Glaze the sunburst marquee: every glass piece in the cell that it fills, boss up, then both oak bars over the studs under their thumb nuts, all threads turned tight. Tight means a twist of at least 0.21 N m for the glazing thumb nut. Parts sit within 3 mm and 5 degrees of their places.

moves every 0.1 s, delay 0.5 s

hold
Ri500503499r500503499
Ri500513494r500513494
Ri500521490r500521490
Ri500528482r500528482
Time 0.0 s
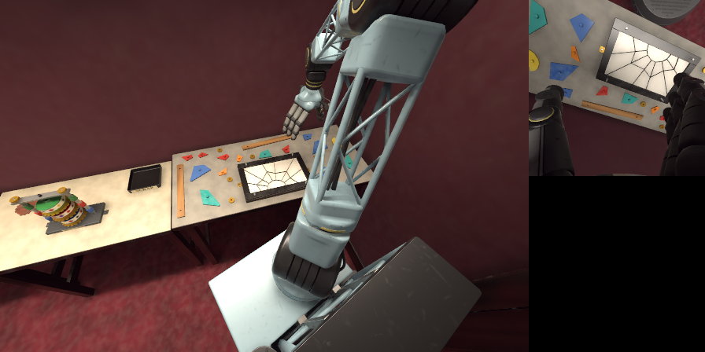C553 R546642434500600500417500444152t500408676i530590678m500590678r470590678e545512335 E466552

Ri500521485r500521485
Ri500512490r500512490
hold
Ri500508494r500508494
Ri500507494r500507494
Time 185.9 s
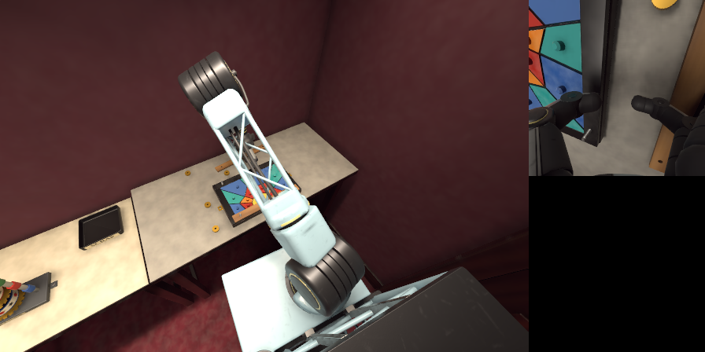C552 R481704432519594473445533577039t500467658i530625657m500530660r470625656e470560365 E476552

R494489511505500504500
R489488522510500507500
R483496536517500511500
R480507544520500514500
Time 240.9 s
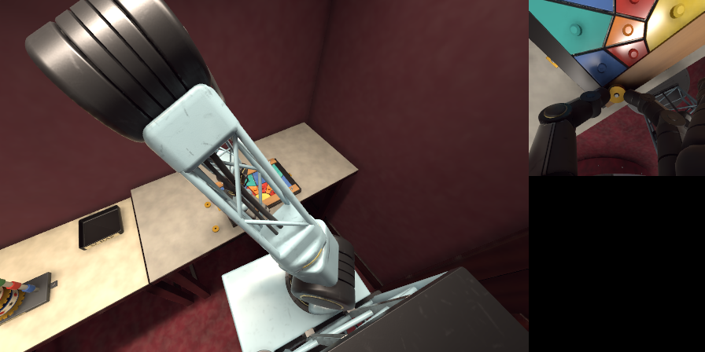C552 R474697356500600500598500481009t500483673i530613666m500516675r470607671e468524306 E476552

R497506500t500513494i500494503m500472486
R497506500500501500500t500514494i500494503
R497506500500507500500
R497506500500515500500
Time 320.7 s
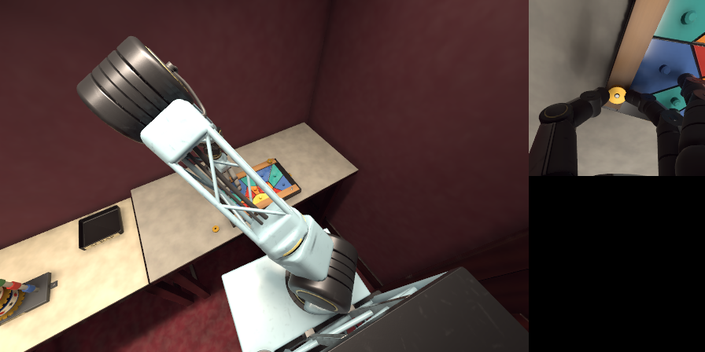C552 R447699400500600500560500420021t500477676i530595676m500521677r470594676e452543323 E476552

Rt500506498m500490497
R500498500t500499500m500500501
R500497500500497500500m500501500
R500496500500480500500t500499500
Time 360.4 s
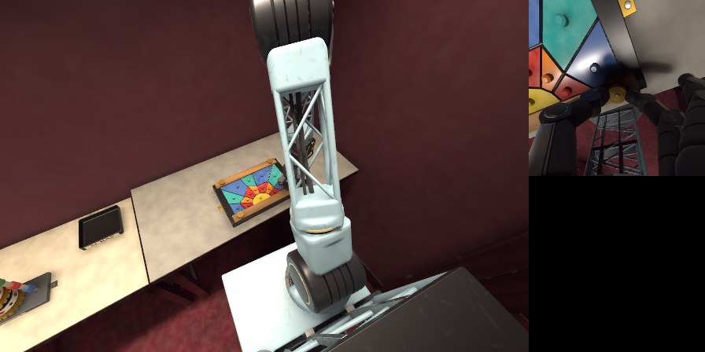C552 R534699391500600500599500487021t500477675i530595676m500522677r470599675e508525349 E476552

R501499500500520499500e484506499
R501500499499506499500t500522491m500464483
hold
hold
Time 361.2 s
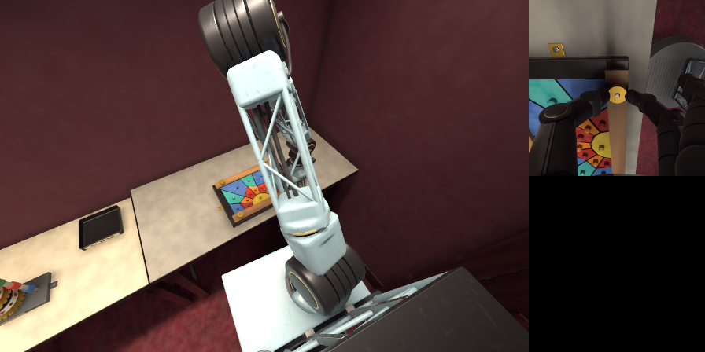C552 R534699391500600500545500411022t500477675i530595676m500522678r470599675e493530348 E476552

Rt500519492m500463481
Rt500513495m500468484
Rt500507497i500501500m500483493r500501499
R496503501t500503499i500501500m500495498r500500499
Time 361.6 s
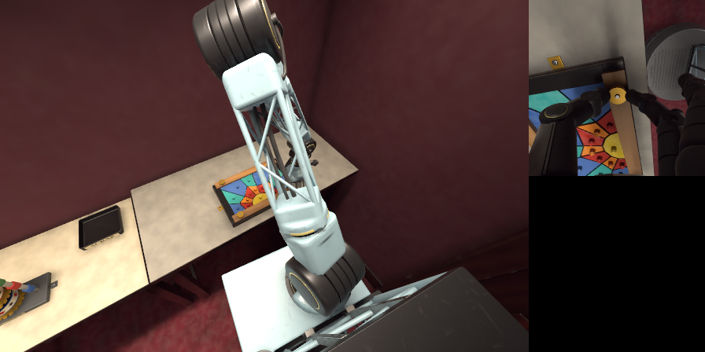C552 R534698392500600501524501403019t500480674i530595676m500523678r470599675e490531348 E476552

R496501500t500500499i500499500m500501501r500501500
R496500500t500499500i500499500r500500501
R496500500500496501500m500502500r500500501
R497500500500478501500t500498500m500502500
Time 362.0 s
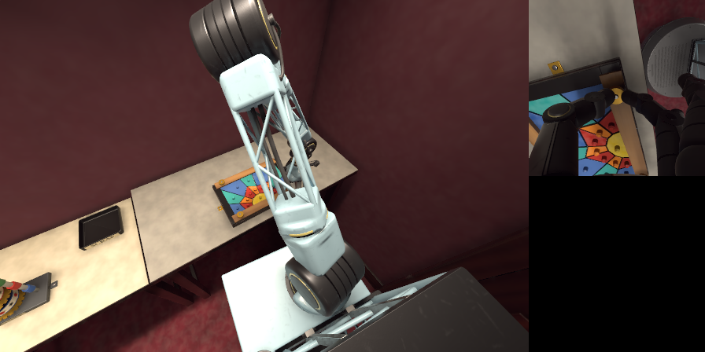C552 R535697392500600501522501403008t500485672i530596676m500517676r470599675e489531348 E476552

R499499500500459500500t500496500m500504500r500499500
R501499500500451500500t500491501i500510495m500509501r500507495
R500500499500454500500t500489503i500519489m500509502r500514491
R500502500500472500500t500490503i500520488m500506501r500514491
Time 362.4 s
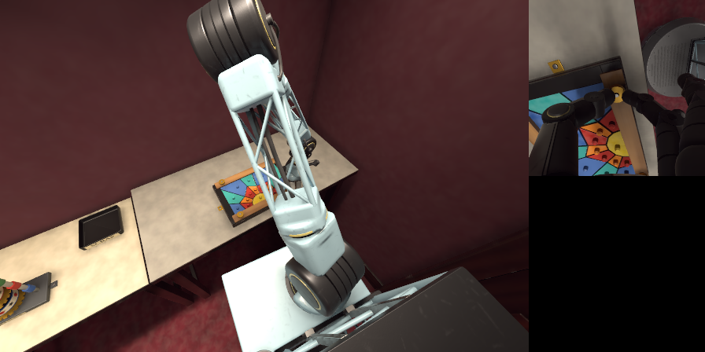C552 R534697392500600500524500403010t500485672i530595676m500518676r470600675e490530347 E476552

R500504500500490500500t500492503i500519487r500514490
R499505500i500513491r500511491
R500503500i500508494r500511491
R500501500t500498500i500504497
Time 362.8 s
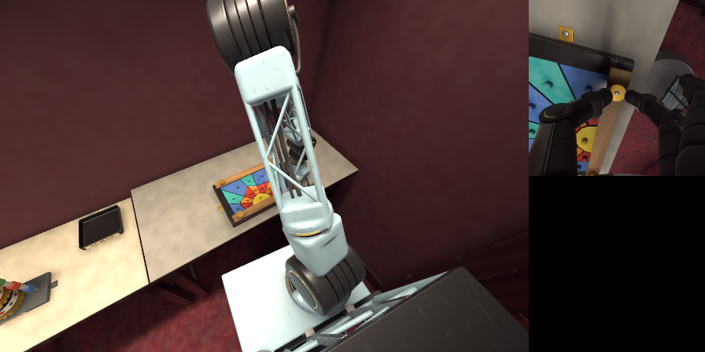C552 R534697391500600500579500438024t500478673i530603672m500525677r470605672e499526347 E476552

Ri500502498
Rt500499500
hold
Rt500501500
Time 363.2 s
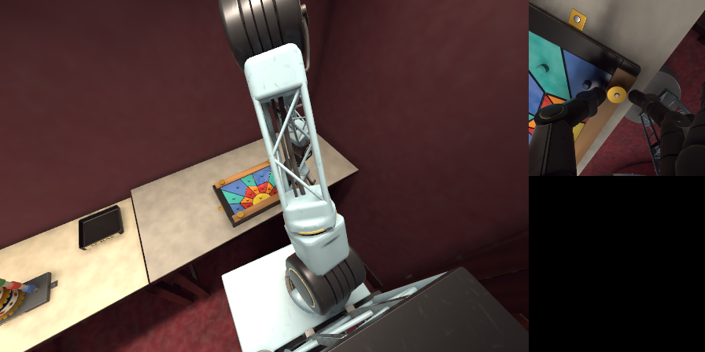C552 R534698391500600500584500445033t500471676i530623659m500528678r470620661e501527348 E476552

Rt500504500m500496500
hold
Rt500504500
Rt500504500m500496500
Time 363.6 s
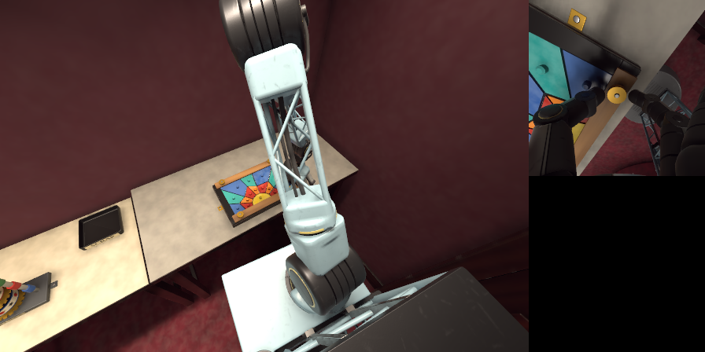C552 R534698392500600500584500445034t500470676i530622660m500528678r470624658e501527349 E476552

Rt500504500
R500500500500502500500t500503499m500495499
R500500500500515500500t500512496i500499500m500481493r500495504
R500501500500527500500t500520492i500496503m500469486r500493506
R500501500500520500500t500522491i500493506m500467484r500493506
R500500500500507500500t500522491i500494505m500467485r500492506
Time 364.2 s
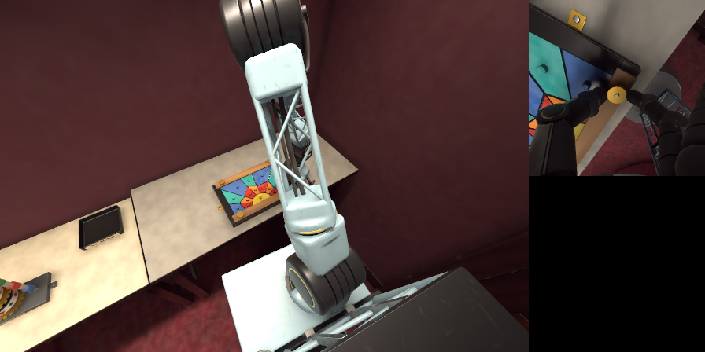C552 R534698392500600500584500445027t500474676i530622660m500524678r470624658e501527349 E476552

Ri500495503r500492506
R500501500500500500500t500519493i500496503m500470487r500492506
R499504501500503500500t500511496m500478491r500492505
R499504501500520500500m500478490r500492505
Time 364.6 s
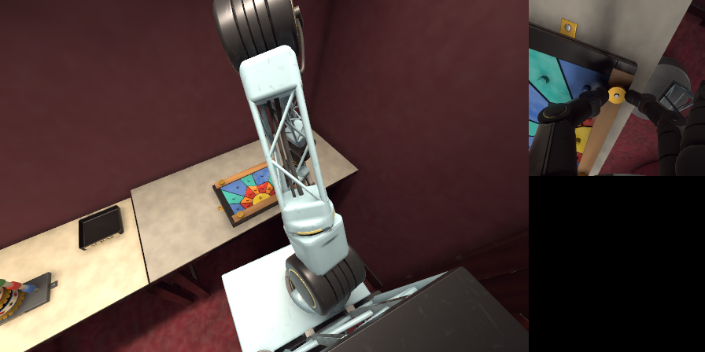C552 R534698392500600500567500426021t500477675i530616664m500521677r470619661e497528349 E476552

R499504501500538500500t500510496m500476489r500495503
R498504501499533500500t500511495m500475488r500494503
R499505501499515500500t500513494m500473487
hold
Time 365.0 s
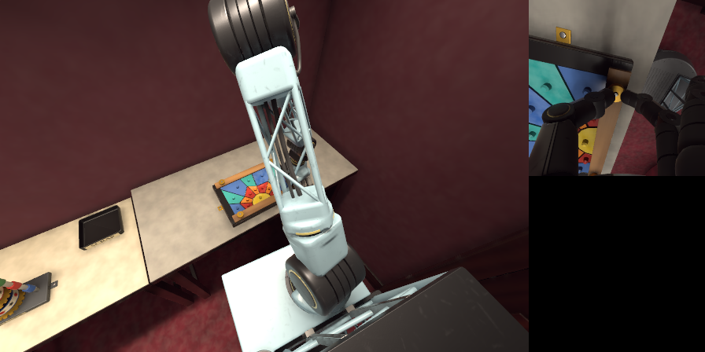C552 R534697392500600500565500424007t500485672i530607671m500515675r470611668e497528348 E476552

Ri500499500m500472486r500495502
Ri500499501r500495502
R498505501500507500500
R498505501500514500500i500496502r500497502
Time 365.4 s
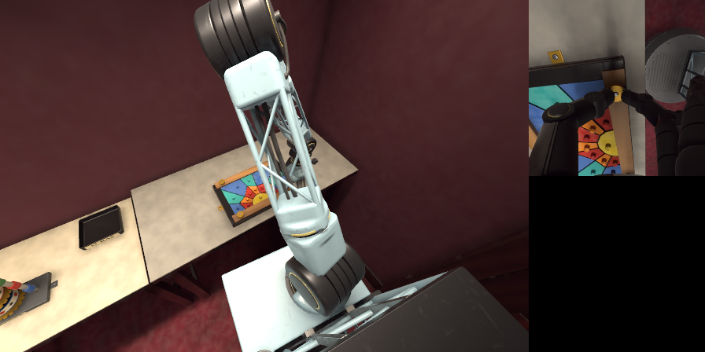C552 R534697391500600500530500405008t500485673i530609670m500516676r470603673e491530348 E476552

R498505501500512500500i500498501
R498505502500506501500
Ri500496502
hold
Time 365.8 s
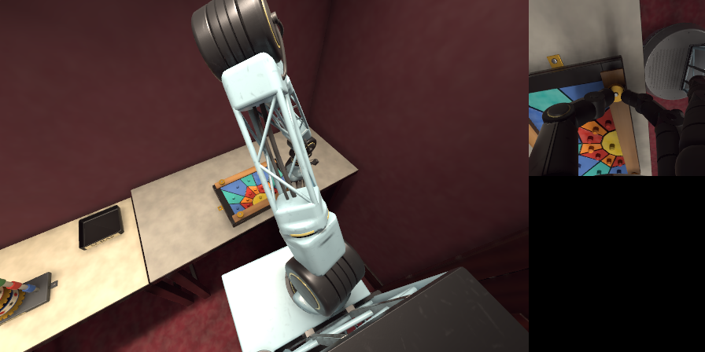C552 R534697391500600500529500404008t500485673i530608670m500516676r470597675e490530348 E476552

hold
R497504502t500506497i500502499m500481491r500504498
R497501502t500484503i500513492m500507501r500515491
Rt500467504i500516489m500533503r500524485
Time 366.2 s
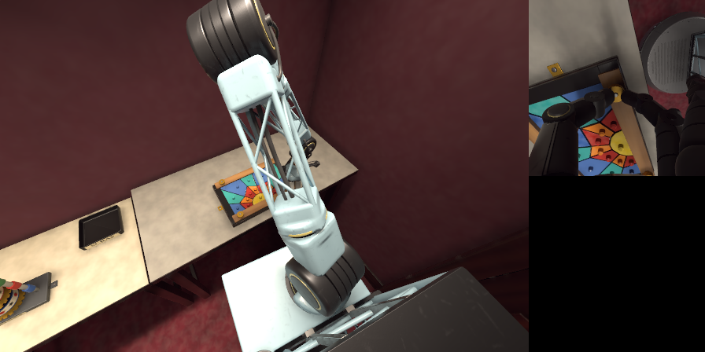C552 R534697391500600500516500401008t500485673i530606671m500516675r470595676e489531348 E476552

R498500502t500457503i500514490m500538503r500522486
R501491500501499500500i500511491m500537501r500515489
R503479500501497500500t500481499i500509492m500518499r500509492e498489482
R507465501500488500500m500506499r500504496e505481473
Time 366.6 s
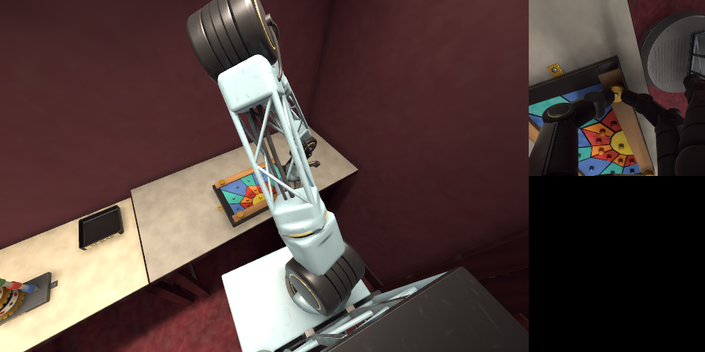C552 R534697391500600500516500401008t500484672i530605672m500516675r470599675e489531347 E476552

R513454502500476500500t500497500r500503497e517473466
R521451504500465500500r500503497e529471466
R525456504500458499500
R526464505499454499500r500503497
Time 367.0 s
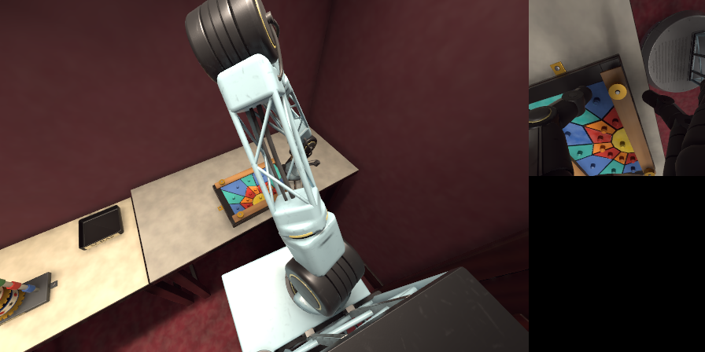C552 R534692392500600501517501402087t500445676i530621660m500555678r470620661e488528343 E476552

R527470506499453500500r500503497
R527479505500455500500
R525487505501457500500
R520497504500465499500
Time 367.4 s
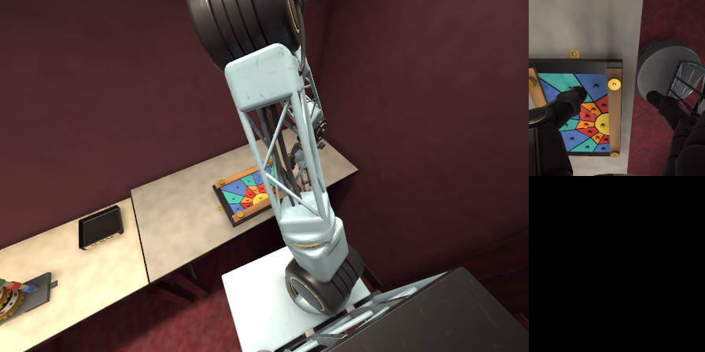C552 R542673393500600501561501421090t500442676i530625657m500556678r470618663e500516329 E476552

R514507503500476499500r500506495
R507510502500486500500
hold
Rr500505496
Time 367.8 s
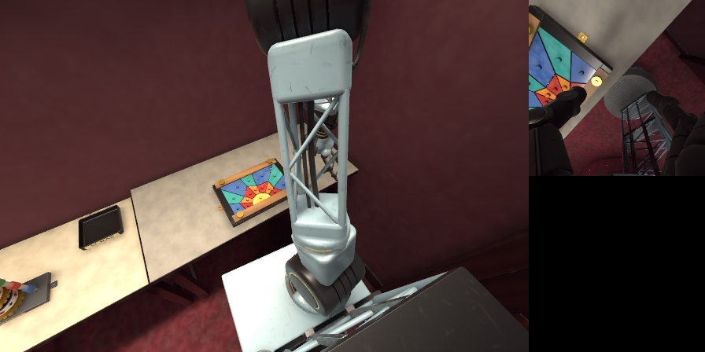C552 R553663396499600501598501478090t500442676i530625657m500556678r470616665e515511324 E476552

Rr500505496
Rr500505496
Rr500504496
Rr500503497
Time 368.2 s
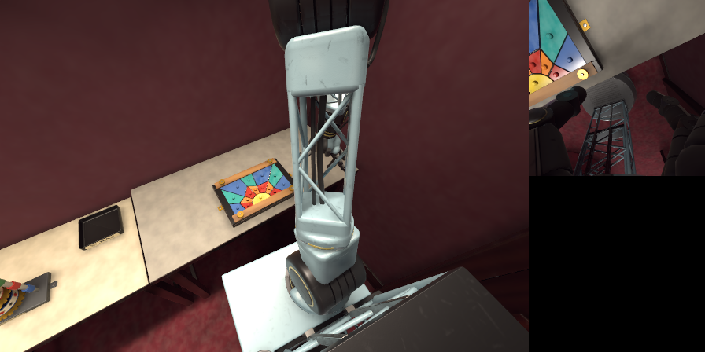C552 R558665396500600500600500503090t500442676i530625656m500556678r470618663e518512328 E476552

hold
hold
hold
hold
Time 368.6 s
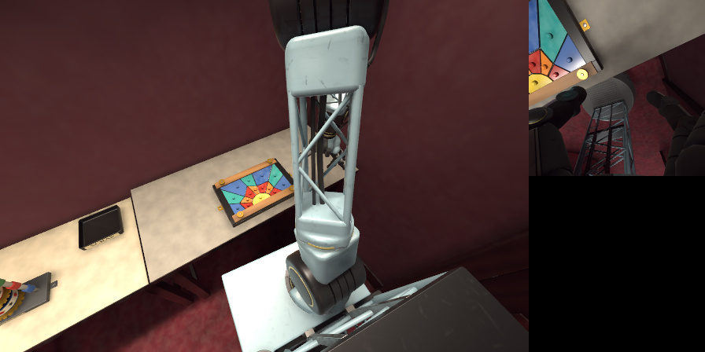C552 R557665396500600500600500503090t500442676i530625656m500556678r470622659e518512328 E476552

hold
hold
hold
hold
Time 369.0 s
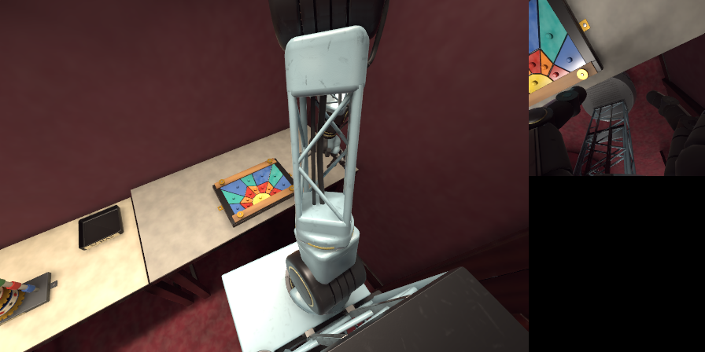C552 R557665396500600500600500503090t500442676i530625656m500556678r470624657e518512328 E476552

hold
hold
hold
hold
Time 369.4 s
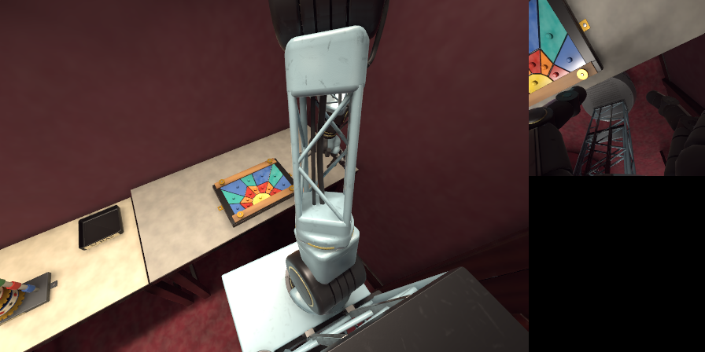C552 R557665396500600500600500503090t500442676i530625656m500556678r470624657e518512328 E476552

done
